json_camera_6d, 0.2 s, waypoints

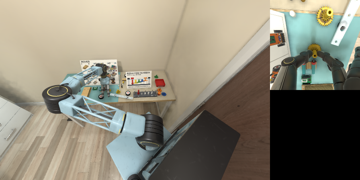R -315 -18 1051, 1 68 73, 4 73 -68, 11, tips 0 -19 176, 30 124 157, 0 15 179, -30 125 157. Base. Camera 1635, 0 -64 -77
{"arm": {"position": [-0.315, -0.018, 1.051], "rotation": [0.999, -0.036, 0.021, 0.041, 0.730, -0.682], "gripper": 0.011, "thumb": [0.000, -0.019, 0.176], "index": [0.030, 0.124, 0.157], "middle": [0.000, 0.015, 0.179], "ring": [-0.030, 0.125, 0.157]}, "base": [0.000, 0.000, 0.000]}

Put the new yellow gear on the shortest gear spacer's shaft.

{"arm": {"position": [-0.315, -0.019, 1.049], "rotation": [0.999, -0.036, 0.021, 0.041, 0.730, -0.682], "gripper": 0.000, "thumb": [0.000, -0.015, 0.174], "index": [0.030, 0.121, 0.160], "middle": [0.000, 0.006, 0.175], "ring": [-0.030, 0.121, 0.160]}, "base": [0.000, 0.000, 0.000]}
